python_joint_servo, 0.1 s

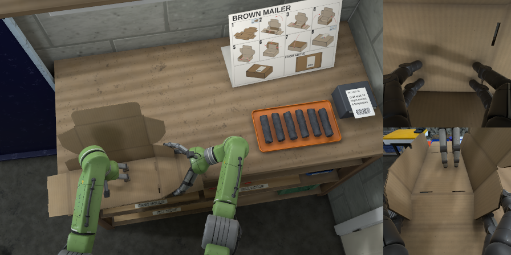R joints 21 24 39 17 105 -132 27, 565 -166 855, -2 88 -47, 100 3 1, 126, tips 19 -92 133, 18 87 138, -18 65 149, -18 -83 140. L joints -17 13 41 53 47 -130 -25, 573 49 838, 7 -1 -100, -2 100 -1, 85, tips 18 51 146, 18 -51 146, -18 -50 147, -18 50 147. Torso joints 677. Base. Camera 180 -190 2204, 37 -5 -93, -15 -99 -1
right.servo_j([0.367, 0.412, 0.682, 0.296, 1.841, -2.299, 0.478])
right.gripper.move(0.126)
right.move_thumb(0.019, -0.092, 0.133)
right.move_index(0.018, 0.087, 0.138)
right.move_middle(-0.018, 0.065, 0.149)
right.move_ring(-0.018, -0.083, 0.140)
left.servo_j([-0.296, 0.233, 0.723, 0.918, 0.815, -2.277, -0.431])
left.gripper.move(0.085)
left.move_thumb(0.018, 0.051, 0.146)
left.move_index(0.018, -0.051, 0.146)
left.move_middle(-0.018, -0.050, 0.147)
left.move_ring(-0.018, 0.050, 0.147)
torso.move(0.677)
base.move(0.000, 0.000, 0.000)

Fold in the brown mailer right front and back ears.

right.servo_j([0.369, 0.401, 0.696, 0.295, 1.844, -2.305, 0.485])
right.move_thumb(0.018, -0.090, 0.135)
right.move_index(0.018, 0.079, 0.141)
right.move_middle(-0.018, 0.058, 0.150)
right.move_ring(-0.018, -0.077, 0.143)
left.servo_j([-0.301, 0.226, 0.689, 0.934, 0.774, -2.229, -0.462])
left.gripper.move(0.071)
left.move_thumb(0.017, 0.045, 0.147)
left.move_index(0.018, -0.047, 0.148)
torso.move(0.676)
